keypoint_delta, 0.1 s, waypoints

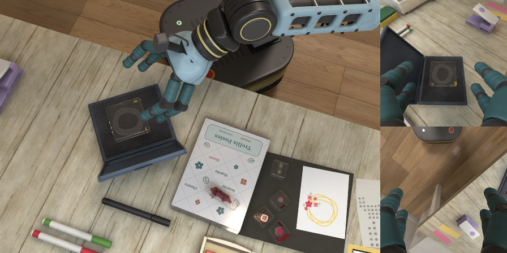R -199 484 580, 0 100 0, 44 0 -90, 112, tips 19 -66 131, 19 66 131, -19 66 131, -19 -66 131. L -72 608 282, -72 64 -25, -33 0 94, 86, tips 19 52 131, 19 -51 131, -19 -51 131, -19 52 131. Camera 738, 1 94 33, 100 -1 0

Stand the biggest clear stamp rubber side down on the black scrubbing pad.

R501500500499500499499500499 L507475503499500504502500495t500500500i500500500m500500500r500500500
